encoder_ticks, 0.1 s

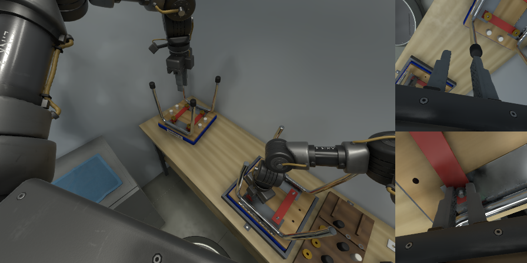R joints 78 15 -116 104 -64 -18 40, 416 -121 66, 0 0 -100, -68 -74 0, 15. L joints 122 21 -126 81 -71 34 -125, 601 250 410, 0 -1 -100, 100 -2 0, 29. Torso joints 821. Base. Camera 123 25 753, 61 21 -76, 32 -95 0
2932,2219,729,3227,1320,1839,2499,15,3442,2285,611,2965,1235,2431,622,29,821,0,0,2048

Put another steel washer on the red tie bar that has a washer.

2931,2220,729,3229,1320,1838,2500,26,3442,2285,611,2965,1235,2431,622,29,821,0,0,2048
